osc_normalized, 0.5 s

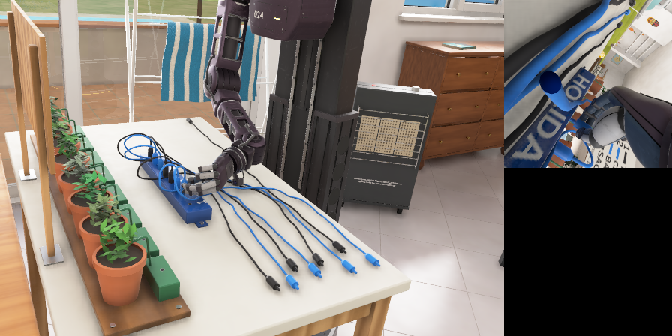R 426 94 57, 85 -49 -20, 50 87 0, 8, tips 13 28 104, 19 49 105, 5 49 105, -8 36 47, -18 35 43. Base. Camera 1025 857 536, -66 -63 -40, -72 69 9

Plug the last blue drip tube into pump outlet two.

[0.000, -0.004, -0.019, -0.009, 0.008, -0.014, 1.00, -0.002, -0.020, 0.007, 0.002, 0.012, 0.005, -0.002, 0.006, 0.000, 0.000, 0.000, 0.000, 0.000, 0.000, 0.000, 0.000, 0.000, 0.000]
